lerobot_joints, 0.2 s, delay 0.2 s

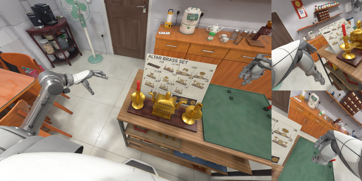R joints 103 84 -116 121 56 -51 85, 642 -371 281, 0 0 -100, 98 -20 0, 32, tips 15 27 134, 26 75 135, 6 75 135, -11 43 72. L joints -13 40 19 137 68 -64 3, 469 361 178, 25 -38 -89, -88 30 -38, 104, tips 9 10 133, 25 -112 135, 6 -113 135, -11 -113 131. Torso joints 799. Base. Camera 127 23 653, 60 19 -77, 30 -95 0
{"right_j1.pos": 102.6, "right_j2.pos": 84.4, "right_j3.pos": -115.5, "right_j4.pos": 121.3, "right_j5.pos": 55.7, "right_j6.pos": -50.9, "right_j7.pos": 85.2, "right_grip.pos": 31, "right_thumb_x.pos": 14.7, "right_thumb_y.pos": 26.8, "right_thumb_z.pos": 134.2, "right_index_x.pos": 25.8, "right_index_y.pos": 74.9, "right_index_z.pos": 135.1, "right_middle_x.pos": 6.3, "right_middle_y.pos": 75.1, "right_middle_z.pos": 134.8, "right_ring_x.pos": -10.7, "right_ring_y.pos": 43.4, "right_ring_z.pos": 71.5, "left_j1.pos": -12.6, "left_j2.pos": 40.1, "left_j3.pos": 18.8, "left_j4.pos": 137.3, "left_j5.pos": 68.3, "left_j6.pos": -64.1, "left_j7.pos": 2.6, "left_grip.pos": 100, "left_thumb_x.pos": 8.8, "left_thumb_y.pos": 10.0, "left_thumb_z.pos": 133.1, "left_index_x.pos": 24.9, "left_index_y.pos": -112.4, "left_index_z.pos": 134.9, "left_middle_x.pos": 6.5, "left_middle_y.pos": -112.6, "left_middle_z.pos": 135.3, "left_ring_x.pos": -11.3, "left_ring_y.pos": -113.2, "left_ring_z.pos": 131.3, "t1.pos": 799.5, "forward.pos": 0.0, "left.pos": 0.0, "turn_left.pos": 0.0}

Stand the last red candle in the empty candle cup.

{"right_j1.pos": 101.7, "right_j2.pos": 86.4, "right_j3.pos": -117.6, "right_j4.pos": 109.4, "right_j5.pos": 61.4, "right_j6.pos": -47.3, "right_j7.pos": 78.9, "right_grip.pos": 31, "right_thumb_x.pos": 15.1, "right_thumb_y.pos": 26.7, "right_thumb_z.pos": 134.2, "right_index_x.pos": 25.8, "right_index_y.pos": 75.0, "right_index_z.pos": 135.0, "right_middle_x.pos": 6.3, "right_middle_y.pos": 75.1, "right_middle_z.pos": 134.8, "right_ring_x.pos": -10.6, "right_ring_y.pos": 43.4, "right_ring_z.pos": 71.6, "left_j1.pos": -12.5, "left_j2.pos": 40.2, "left_j3.pos": 18.9, "left_j4.pos": 137.4, "left_j5.pos": 68.4, "left_j6.pos": -64.2, "left_j7.pos": 2.9, "left_grip.pos": 100, "left_thumb_x.pos": 8.8, "left_thumb_y.pos": 10.0, "left_thumb_z.pos": 133.1, "left_index_x.pos": 24.9, "left_index_y.pos": -112.4, "left_index_z.pos": 134.9, "left_middle_x.pos": 6.5, "left_middle_y.pos": -112.6, "left_middle_z.pos": 135.3, "left_ring_x.pos": -11.3, "left_ring_y.pos": -113.2, "left_ring_z.pos": 131.3, "t1.pos": 797.6, "forward.pos": 0.1, "left.pos": -0.1, "turn_left.pos": 0.0}
